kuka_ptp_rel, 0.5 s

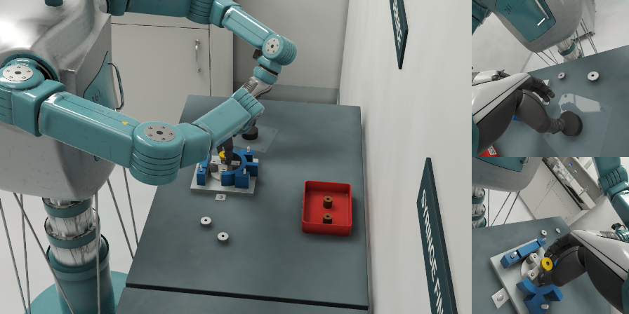R joints 87 23 -96 89 113 -56 -55, 421 0 74, 0 0 -100, -35 94 0, 30, tips 15 24 125, 24 69 125, 6 69 125. L joints 77 34 -82 78 113 -86 -95, 444 153 53, 0 0 -100, 71 71 0, 52, tips 15 -14 124, 23 -80 126, 6 -80 125. Torso joints 344. Base. Camera 600 -1296 1062, -9 79 -61, 99 12 0

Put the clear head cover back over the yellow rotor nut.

R: PTP_REL {A1 -0.43, A2 -21.35, A3 1.40, A4 -29.87, A5 3.36, A6 -38.62, A7 -55.20}
L: PTP_REL {A1 0.04, A2 -0.03, A3 -0.02, A4 0.16, A5 -0.03, A6 0.05, A7 0.20}
L: GRIP(51.3)
